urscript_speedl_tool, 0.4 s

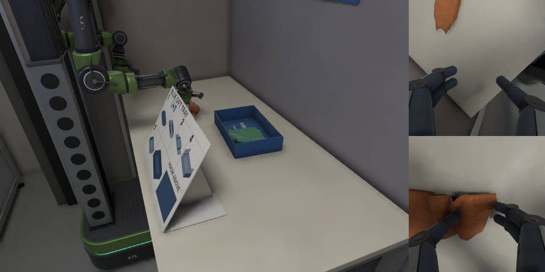R -106 603 1138, 0 100 0, -7 0 -100, 57, tips 0 -37 145, 12 37 146, -12 36 147. L -403 512 1369, 34 93 15, -59 34 -74, 66, tips 0 42 146, 12 -41 146, -12 -41 147. Base. Camera 625, -2 53 85, 100 4 0

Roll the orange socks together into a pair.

speedl(in_tool([-0.001, 0.014, 0.001, 0.02, 0.00, 0.00]), a=5) # right
rq_move(142) # right
set_thumb([0.000, 0.000, 0.000]) # right
set_index([0.000, 0.000, 0.000]) # right
set_middle([0.000, 0.000, 0.000]) # right
speedl(in_tool([0.000, 0.000, 0.000, 0.00, 0.00, 0.00]), a=5) # left
rq_move(120) # left
set_thumb([0.000, 0.000, 0.000]) # left
set_index([0.000, 0.000, 0.000]) # left
set_middle([0.000, 0.000, 0.000]) # left
set_base([0.000, 0.000, 0.000])
